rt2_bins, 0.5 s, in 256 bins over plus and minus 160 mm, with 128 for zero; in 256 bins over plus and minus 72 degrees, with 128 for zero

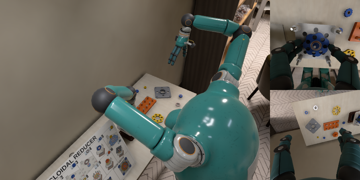R 345 -387 313, 5 15 -99, 12 98 15, 126, tips 0 -75 146, 12 74 147, -12 74 147. L 410 38 96, 4 1 -100, 1 -100 -1, 73, tips 0 46 146, 12 -44 147, -12 -44 147. Base. Camera -83 642 1082, 43 -59 -69, -82 -58 -2

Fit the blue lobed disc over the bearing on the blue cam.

0 146 160 94 127 130 139 0 128 128 128 128 128 128 128 128 128 128 128 128 128 128 128 107 128 128 128 128 128 128 128 128 128 128 128 128
